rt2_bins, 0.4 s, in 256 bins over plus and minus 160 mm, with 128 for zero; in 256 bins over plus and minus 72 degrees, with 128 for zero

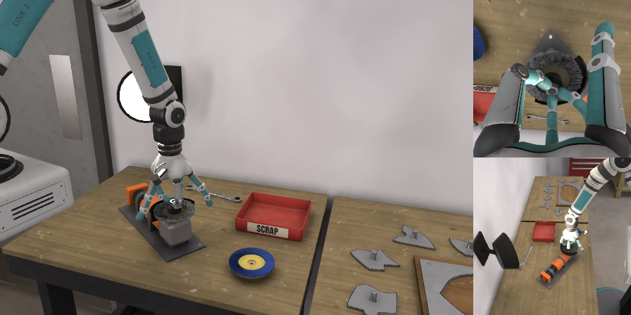R 471 -77 988, 0 0 -100, 58 82 0, 16, tips 0 -15 132, 97 -32 142, 9 13 132, -10 14 132, -89 -29 145. Base. Camera -222 -683 1480, 80 47 -37, 51 -86 0

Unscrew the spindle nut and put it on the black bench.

0 128 128 128 128 128 208 253 128 128 128 128 128 128 128 128 128 128 128 128 128 128 128 128 128 128
